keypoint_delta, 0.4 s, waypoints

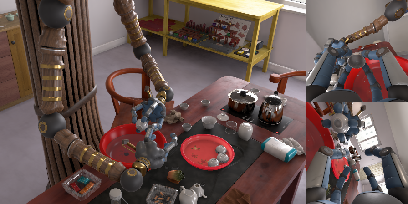R 53 885 1165, 41 0 91, 84 -38 -38, 72, tips 0 -46 179, 46 0 179, 0 46 179, -45 0 179. L -37 890 1260, -41 4 -91, -84 -39 37, 46, tips 0 32 178, 34 1 179, 0 -33 179, -33 1 179. Base. Camera 1108, 1 52 85, 100 -2 0

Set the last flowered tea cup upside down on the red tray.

R500500500497502502504498498t500500500i500500500m500500500r500500500 L557500486512498496487486505t500497499i491499497m500509497r508499497 B500500500
